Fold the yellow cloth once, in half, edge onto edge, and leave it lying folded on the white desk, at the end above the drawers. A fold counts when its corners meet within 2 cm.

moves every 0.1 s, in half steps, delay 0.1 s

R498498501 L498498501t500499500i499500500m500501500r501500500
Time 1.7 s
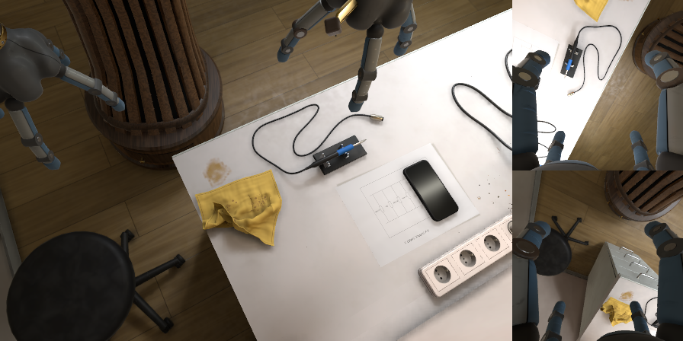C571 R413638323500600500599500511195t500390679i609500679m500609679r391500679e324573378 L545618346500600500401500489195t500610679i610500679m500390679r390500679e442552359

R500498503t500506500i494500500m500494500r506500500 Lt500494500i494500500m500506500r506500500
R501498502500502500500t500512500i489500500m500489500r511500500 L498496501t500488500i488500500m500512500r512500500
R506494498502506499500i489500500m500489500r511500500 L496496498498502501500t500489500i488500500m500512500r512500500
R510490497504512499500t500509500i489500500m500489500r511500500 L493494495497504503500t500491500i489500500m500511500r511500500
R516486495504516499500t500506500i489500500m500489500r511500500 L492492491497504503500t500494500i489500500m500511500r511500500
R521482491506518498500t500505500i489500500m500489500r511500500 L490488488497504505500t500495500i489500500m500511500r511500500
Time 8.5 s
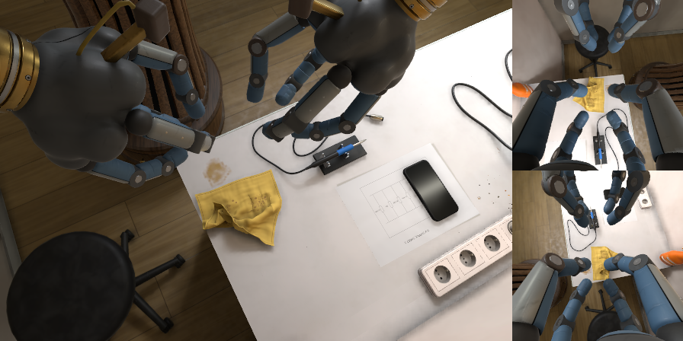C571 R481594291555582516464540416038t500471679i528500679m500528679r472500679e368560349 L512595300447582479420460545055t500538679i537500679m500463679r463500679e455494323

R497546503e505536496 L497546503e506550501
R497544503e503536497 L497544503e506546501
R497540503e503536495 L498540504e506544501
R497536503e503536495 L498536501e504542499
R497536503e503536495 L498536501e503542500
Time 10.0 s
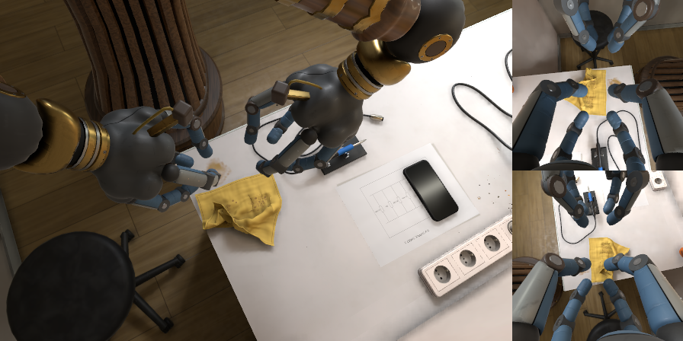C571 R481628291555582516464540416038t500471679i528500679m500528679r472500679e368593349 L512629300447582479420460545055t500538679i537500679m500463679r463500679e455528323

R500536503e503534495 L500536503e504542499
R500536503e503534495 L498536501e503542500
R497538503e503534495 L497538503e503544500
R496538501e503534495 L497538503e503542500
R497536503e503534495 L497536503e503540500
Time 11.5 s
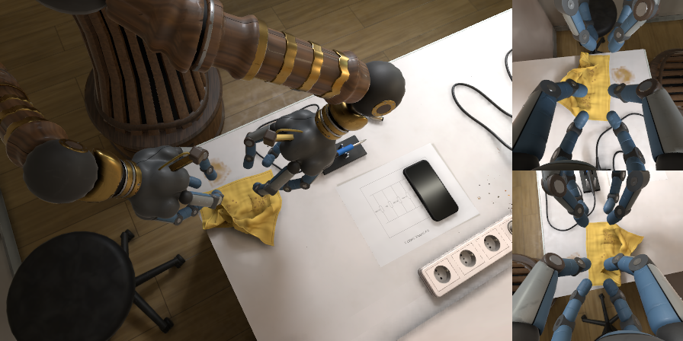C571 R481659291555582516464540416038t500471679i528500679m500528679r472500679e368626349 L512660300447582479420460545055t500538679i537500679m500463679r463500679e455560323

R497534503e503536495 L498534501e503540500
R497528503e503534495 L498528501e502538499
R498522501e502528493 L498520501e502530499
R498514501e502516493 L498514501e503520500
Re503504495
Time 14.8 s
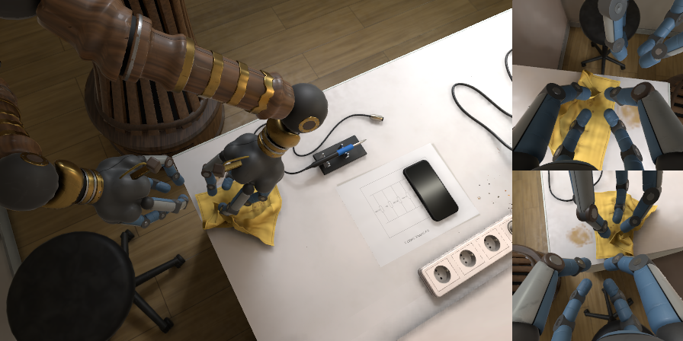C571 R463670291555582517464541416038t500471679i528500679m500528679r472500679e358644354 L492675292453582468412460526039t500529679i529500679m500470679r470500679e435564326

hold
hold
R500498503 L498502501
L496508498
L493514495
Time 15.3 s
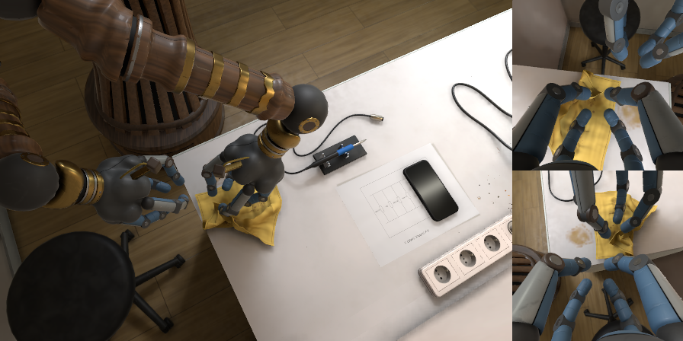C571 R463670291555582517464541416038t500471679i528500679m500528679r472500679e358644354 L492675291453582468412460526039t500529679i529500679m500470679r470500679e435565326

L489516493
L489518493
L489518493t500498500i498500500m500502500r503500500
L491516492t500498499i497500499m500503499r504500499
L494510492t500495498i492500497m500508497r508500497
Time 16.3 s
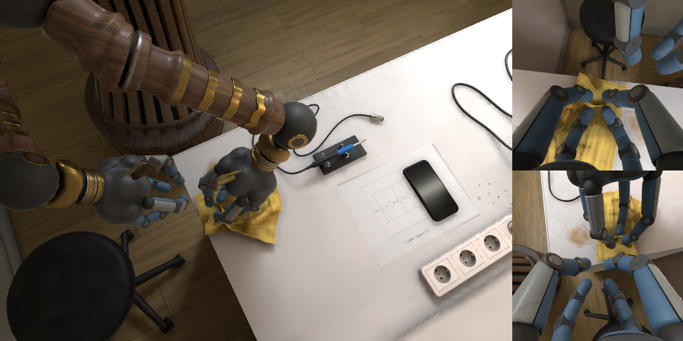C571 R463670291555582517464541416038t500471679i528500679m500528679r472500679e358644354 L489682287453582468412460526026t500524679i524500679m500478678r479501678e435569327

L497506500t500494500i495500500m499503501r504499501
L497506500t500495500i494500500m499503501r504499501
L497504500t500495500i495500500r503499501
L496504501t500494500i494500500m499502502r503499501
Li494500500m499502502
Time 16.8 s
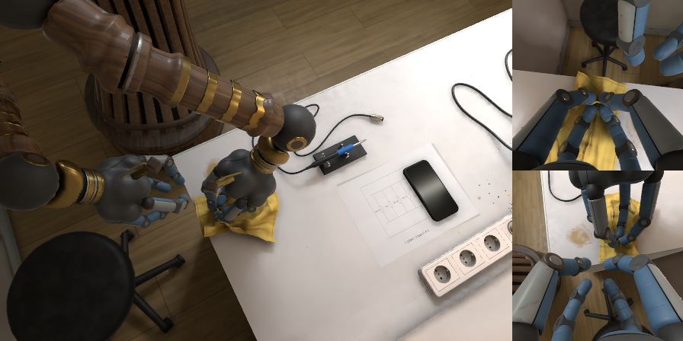C571 R463670291555582517464541416038t500471679i528500679m500528679r472500679e358644354 L488683287453582468412460526011t500516679i517500679m501485677r487501678e435570327

Lm499502502
Lt500495497i493499496m499503498r504499498
L498504501t500491495i488499493m499508495r510500495
Lt500489494i485499491m499511493r513500493
hold
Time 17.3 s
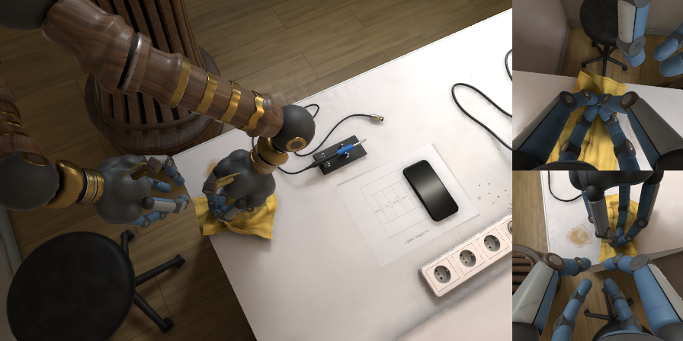C571 R463670291555582517464541416038t500471679i528500679m500528679r472500679e358644354 L488683287453582468412460526004t500512679i513502679m500489677r489500678e435570327

hold
Li487498493
L498502501501498502500
L498498501503496503500
L497494500504492502500e507488497
L496488498507486505500
L495480497511482507500
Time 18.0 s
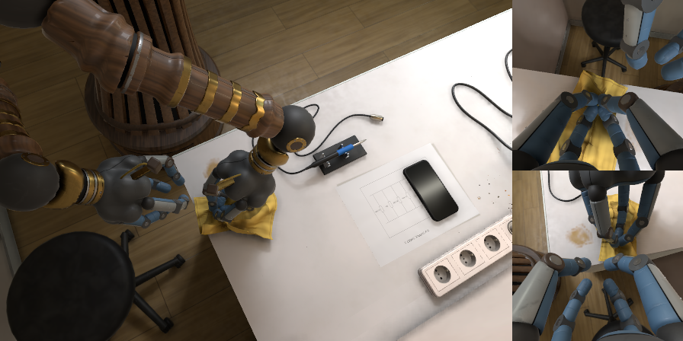C571 R463670291555582517464541416038t500471679i528500679m500528679r472500679e358644354 L488683286453582468412457521003t500511679i512502679m499489678r489500678e435568326

L496476495511482507500
L496476495511482507500
L497482497509484505500
L497488497507490505500
hold
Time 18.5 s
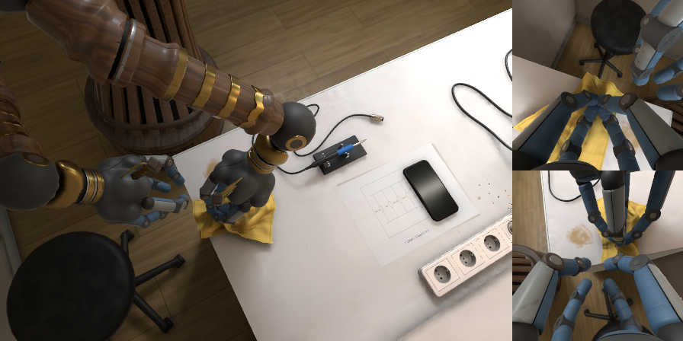C571 R463670291555582517464541416038t500471679i528500679m500528679r472500679e358643354 L487678285453582468413451503003t500511679i512502679m499489678r489500678e435562326

L498496501
hold
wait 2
L503498500
Rt500503500i497500500m500497500r503500500 L510496500
R503500500t500505500i495500500m500495500r505500500 L517496499
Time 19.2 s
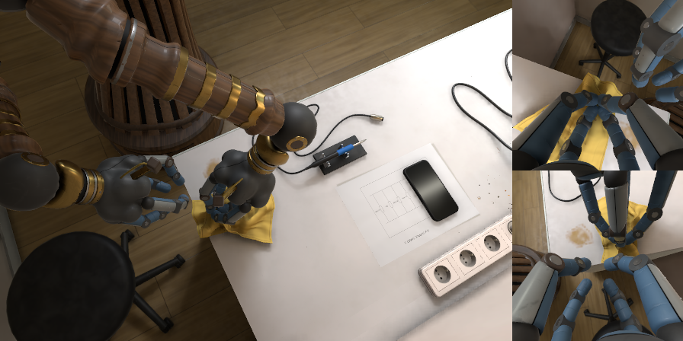C571 R463670291555582517464541416038t500471679i528500679m500528679r472500679e358643354 L487677284452582468413450501003t500511679i512502679m499489678r489500678e436561326

R508500501t500505500i495500500m500495500r505500500 L523496500
R516502500499502498500t500505500i495500500m500495500r505500500 L527494499
R520504499500504497500t500505500i495500500m500495500r505500500 L530494496
R524506498500504497500t500503499i496500498m500496498r504500498 L530494496e531500493
R527506496500504497500t500512494i482500491m500482491r518500491 L532494498
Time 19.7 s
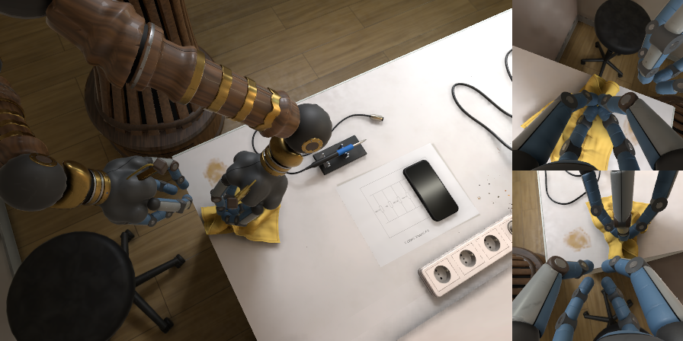C571 R466671291556581516464542417025t500478679i522500679m500522679r478500679e360643354 L494676283452582468413450501003t500511679i512502679m499489678r489500678e441563324

R530504496499506496500t500503499i495500498m500495498r505500498 L529492497
R529504497499506496500t500510495i486500493m500486493r514500493 L524494498
R524504498500504497500t500514492i480500487m500480487r520500487 L517494499
R522504498500504497500t500499501i502500501m500501501r498500501 L510496500499498498500
R516504497t500494504i509501505m500508505r491501505 L504498499
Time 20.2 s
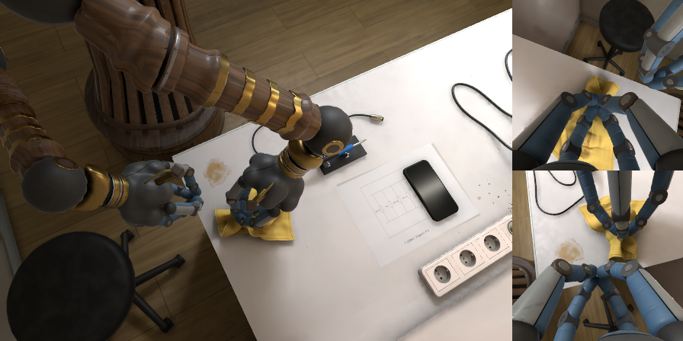C571 R474673289559580514461543418003t500488675i510499674m500511674r490499674e363642353 L501675282452582468413450501003t500511679i512502679m499489678r489500678e447563323

R508502501500502497500
Rt500496502
R500498503
hold
hold
L499500498
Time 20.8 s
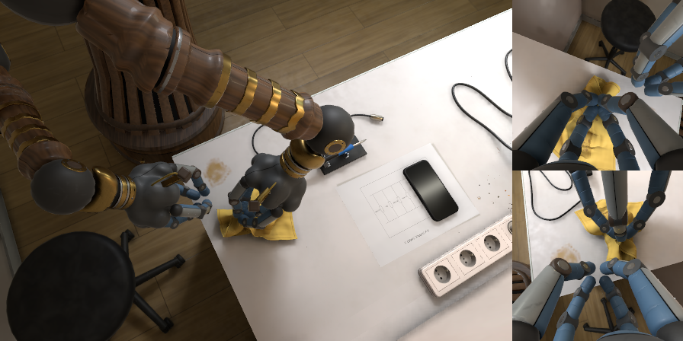C571 R477674289560579514461544419017t500481679i519500679m500518679r481500679e364642353 L502675282453582467413451501003t500511679i512502679m499489678r489500678e448563323

L501502494
L502506490
L504510489
L504514486
L506516485500500500500
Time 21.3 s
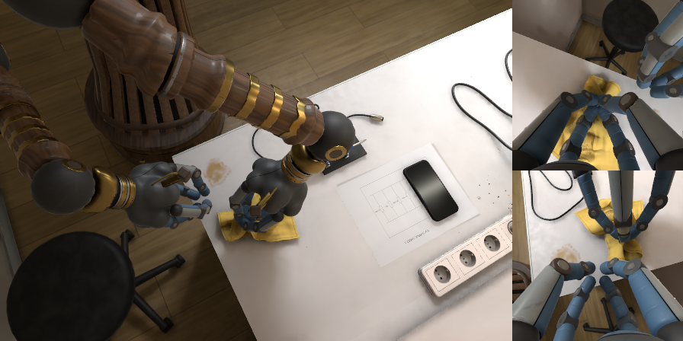C571 R477674289560579513461544419017t500481679i519500679m500518679r481500679e364642353 L503677280453582468413450501003t500511679i512502679m499489678r489500678e449564323

L506518488
L505516491
L502512493
L502506496
hold
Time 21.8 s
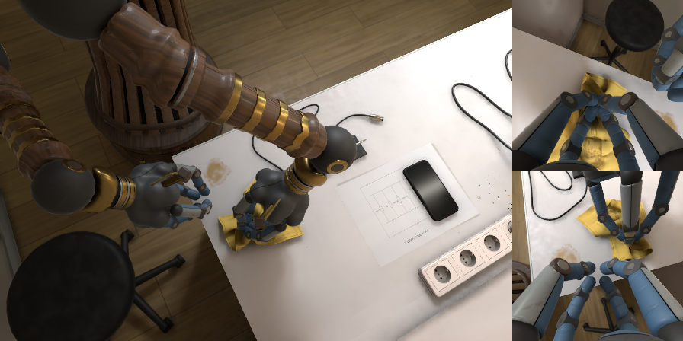C571 R477674289560579513461544419017t500481679i519500679m500518679r481500679e364642353 L505682276453582468413450501003t500511679i512502679m499489678r489500678e452568323

hold
hold
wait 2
R502500499t500503500i498500500m500497500r502500500
R505500496t500505500i496500500m500496500r504500500
R511502494i495500500r505500500
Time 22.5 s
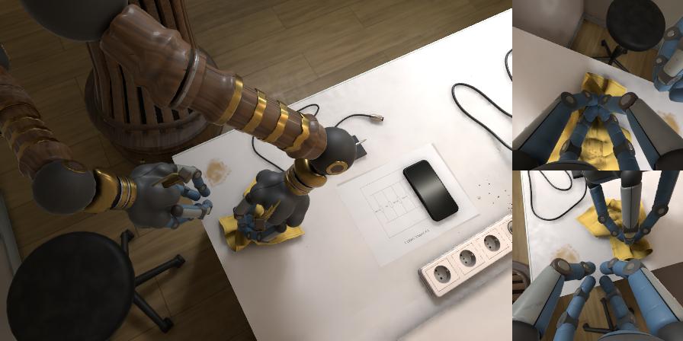C571 R477674288560579513461544419015t500482679i518500679m500517679r482500679e365642353 L505682276453582468413450501003t500511679i512502679m499489678r489500678e453569323

R517504489t500503498i495500497m500494497r505500497
R521508485t500510494i484500491m500483491r516500491
R525508483498500501500t500502499i497500498m500497498r503500498
R523510484t500507497i490500495m500490494r510500495
R523510484t500501500i498500500m500498499r502500500 L498498501
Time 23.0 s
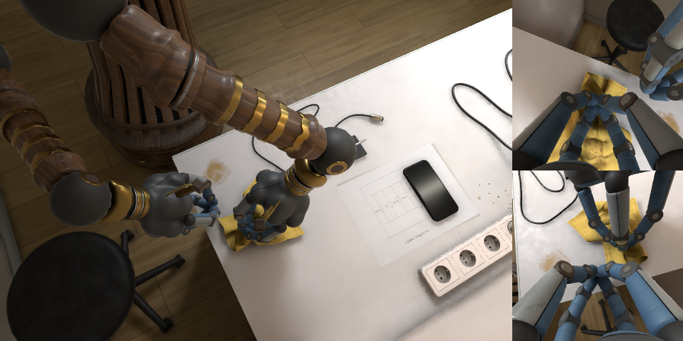C571 R483676284560579514461544419004t500488677i512500677m500511677r488500677e369638349 L505682276453582468413450501003t500511679i512502679m499489678r489500678e453569323

R523514484t500501500i499500500m500499500r501500500
R523516484
R520518484t500499501i502500501m500502501r498500501
R518518488498500501500t500499501
R514520491i501500501r499500501
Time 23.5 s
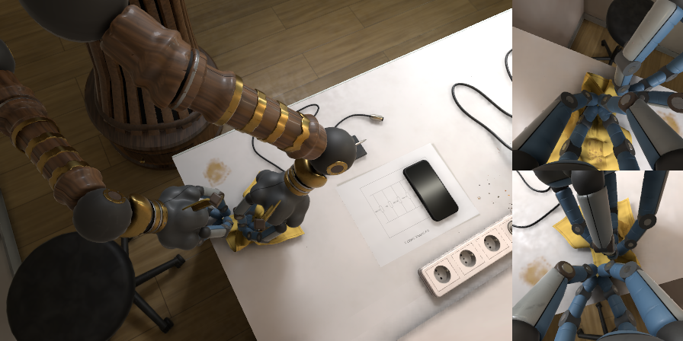C571 R490681279559579514461544419006t500487679i513500678m500513678r487500678e375632346 L505683276453582468413450501003t500511679i512502679m499489678r489500678e453569323

R508520494
R503514497
R500516503m499504503r498502502
Rr497503502
Rm498506504r496504503
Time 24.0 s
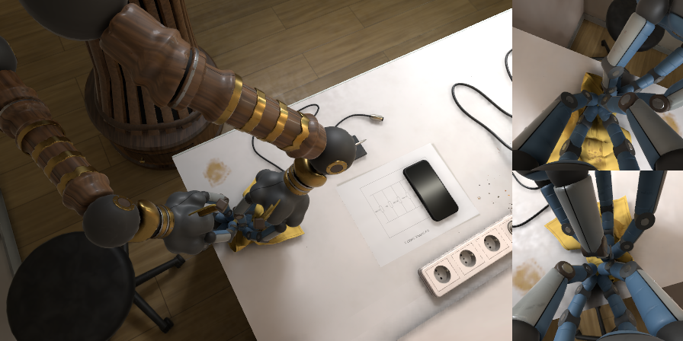C571 R492684278559579513461543419004t500486679i515499679m501510676r489497677e378630344 L505682276453582468413450501003t500511679i512502679m499489678r489500678e453569323

Rm498507504r495505503 L498500501
Rm498508505
Rm497509505r494506504
Rm497510505r493507504 L500496500
Rm497511505e501492494 L503494497e510496500
Rm497512505r492507504 L503492495e512494498
Rm496512506r492508504 L505490493
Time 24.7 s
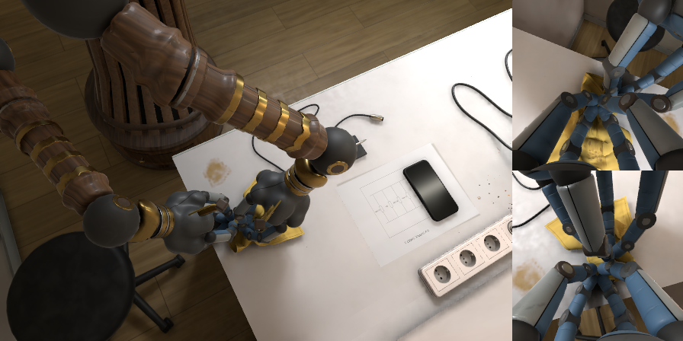C571 R492684278559579513461543419005t500485680i515499679m501510677r489498678e377629344 L505682276453582468413450501003t500511679i512502679m499489678r489500678e453568323

Rm496513506r491508504 L508488494
Rm496514507 L511486491
Rr490509505 L510486490
R498516504m496515507 L508486491
Rr490509505 L507486492
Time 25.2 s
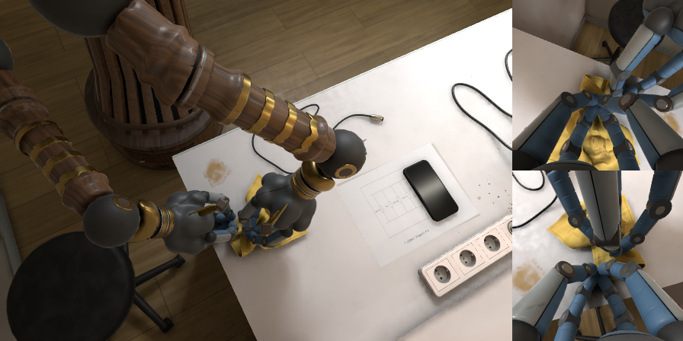C571 R492684278559579513461543419006t500486679i515499679m500511677r488498678e377629344 L507679273453582468413450501003t500511679i512502679m499489678r489500678e455567323

Rm496516507 L507488492
Rr489510505 L505492493
Rm496517507 L503494497
Rm496518507r488510505
Rm496518508
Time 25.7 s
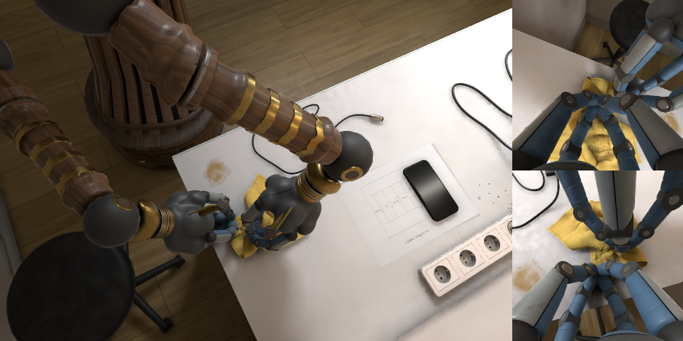C571 R492683278560579513461543419006t500486679i515500679m500511678r488499678e377629344 L509677272453582468413450501003t500511679i512502679m499489678r489499678e457566322

Rm496518508r488510506
Rm496518508r487510506
Rm496519508
Rr487511505
Rm496519508 L499498498501498502500
R495516504r486511505 L497496497503496503500
R495514507500500503500m496520508 L496492495505490503500
R493512508 L495488494509484505500
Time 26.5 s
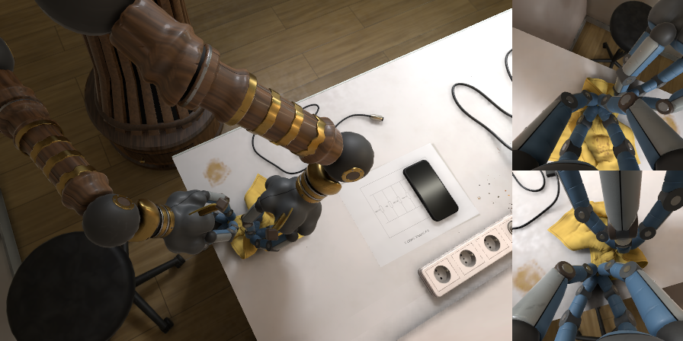C571 R492683278560579513461543419007t500486679i514500679m500513678r487501678e377629344 L509677271452582468414449498003t500511679i512502679m499489678r489499678e457566322

R492512509r486509506 L492484491512480508500
R490514510500498503500 L490482488515476509500
R489514512r486505506 L490482485515474509500e503478497
R486514514501498504500m494516506 L490482485516474510500
R484516515501496504500m493515506 L490484485516472510500
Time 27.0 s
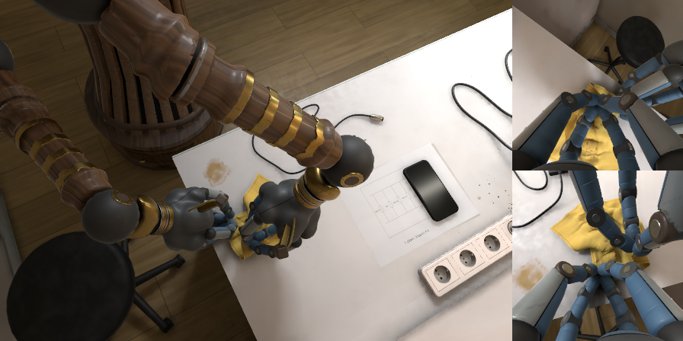C571 R491683279559580513461542418011t500486679i514500679m503517680r487505678e376630344 L507673268453582468421444473003t500511679i512502679m499489678r489500678e456561322

R487516516m491514506r486503506 L489484483514472511500
R487516519503498503500m491513505r485502506 L489488483514474511500
R485516520502496506500m490512505r485501507 L489490483516474510500
R485516520m489511505r485500507 L486494480516472510500
R487516519503496503500r485499507 L486500480515472509500
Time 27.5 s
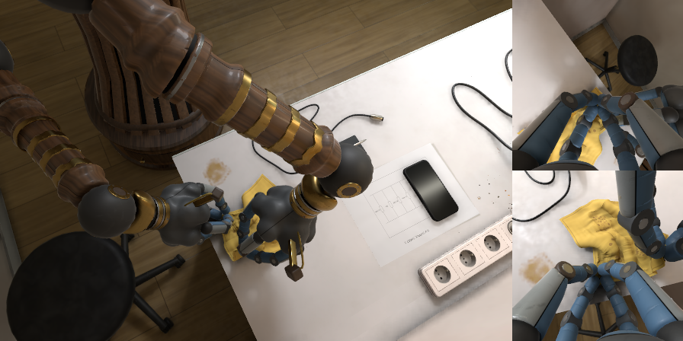C571 R489682282557581514463540416012t500486679i514500679m502517680r486505679e374632345 L504670263452582468438443446003t500511679i512502679m499488678r489500678e457557322

R488516520503496503500m489510504r486498506 L488504482515474509500e512500498
R488516520502496506500m489510504r486498506 L486508483514474511500
R488516520r486498506 L489510483514472511500
R488516520501498504500m490510504r486498506 L490514488516472510500
R488516520503496503500m490510504 L489514486516472510500
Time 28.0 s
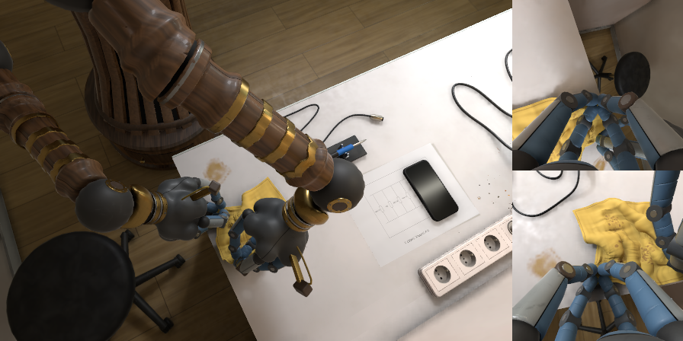C571 R486683285555582515464539415009t500486679i514500679m500515680r486501679e373633346 L502672257452582468461447425003t500511679i512502679m499488678r489500678e458556322

R488516520503496503500r487499505 L490516488516472510500
R488516517 L491516489515472509500
R490516516501498504500m492510504 L492518491515474509500e501528502
R490514516 L494518492513476510500e500536503
R491514515503498503500r488502505 L493518495512478508500
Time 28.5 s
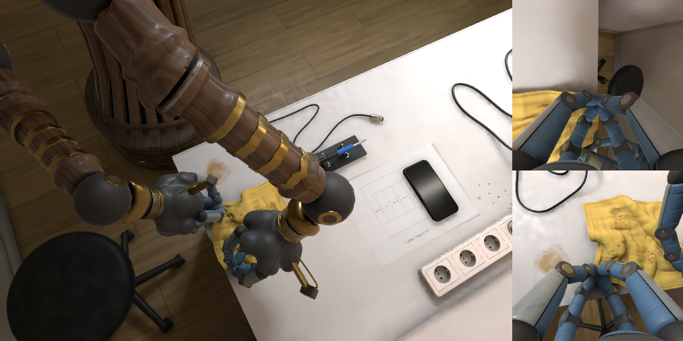C571 R484683287553583516466538414008t500486679i514500679m499513679r485499679e371635348 L499677254453582468486458410003t500511679i512502679m499488678r489500678e458560322

R492514512503498503500m493511505 L496512495509482505500
L496506498507488505500
R495514509 L497502500503492503500
Rm494512505r488503505
hold
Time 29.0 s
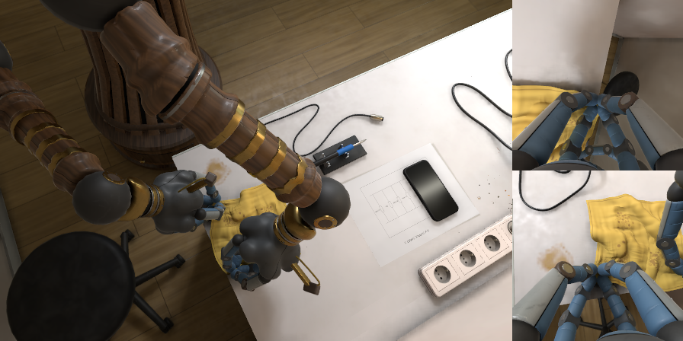C571 R484683288553583516466538414007t500486679i514500679m499513679r485499679e371636348 L499680253453582468500463407003t500511679i512502679m499488678r489500678e459563322

R496514508
Rr489504505
L499502498500502500500
Rm494512505 L502504496499504498500
L502508493497506497500t500493496i489498494m501509495r511500494
Rr489504504 L501506492495506497500t500496498i494498497m501505498r506500497
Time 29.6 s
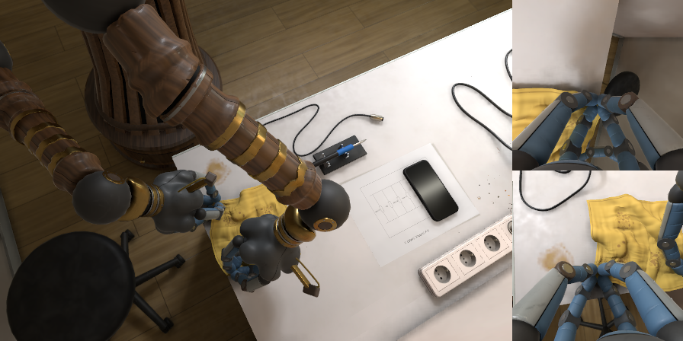C571 R484683288552584516466538414008t500486679i514500679m499514679r486499679e371636348 L499681252453582468498463407003t500511679i512502679m499488678r489500678e459564322

Rm495512504 L499506493495506497500t500503499i502499499m501498500r497500499
Rm495512505 L501504494496506498500t500505500i504499500m501496501r495500500
Rm495512505r490505505 L500500490t500506500i505499500m501494501r493500500
L500498487499502498500t500505501i505499500
L502498483i503499500
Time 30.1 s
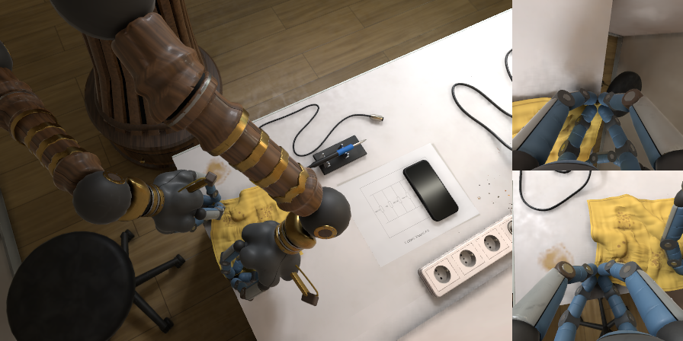C571 R484683288552584517466538414008t500486679i514500679m500514678r486499679e371636348 L499682249452582468493460409013t500516679i516500679m500484679r484500678e461567322

L502498480
L503496482t500502500i502500500m500498500r498500500
L505492483
L506484488499502498500t500505500i505500500m500495500r495500500
L506476498496504498500t500510500i510500500m500490500r490500500
